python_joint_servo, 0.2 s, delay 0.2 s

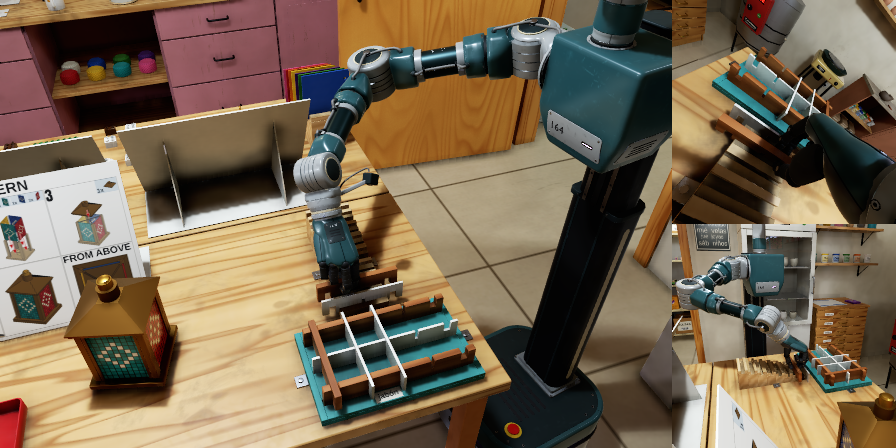R joints 74 39 -89 84 106 -52 -48, 565 -52 54, 0 0 -100, 15 99 0, 13, tips 15 33 124, 24 60 126, 6 60 125, -10 40 66, -21 39 59. Torso joints 744. Base. Camera 905 638 849, -33 -69 -64, -89 45 -3
arm.servo_j([1.299, 0.685, -1.554, 1.459, 1.847, -0.904, -0.834])
arm.gripper.move(0.013)
arm.move_thumb(0.015, 0.033, 0.124)
arm.move_index(0.024, 0.060, 0.126)
arm.move_middle(0.006, 0.060, 0.125)
arm.move_ring(-0.010, 0.040, 0.066)
arm.move_little(-0.021, 0.039, 0.059)
torso.move(0.744)
base.move(0.000, 0.000, 0.000)

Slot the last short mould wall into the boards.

arm.servo_j([1.310, 0.685, -1.576, 1.459, 1.860, -0.890, -0.838])
arm.gripper.move(0.000)
arm.move_thumb(0.016, 0.041, 0.122)
arm.move_index(0.023, 0.054, 0.124)
arm.move_middle(0.006, 0.056, 0.123)
arm.move_ring(-0.010, 0.040, 0.065)
arm.move_little(-0.021, 0.040, 0.058)
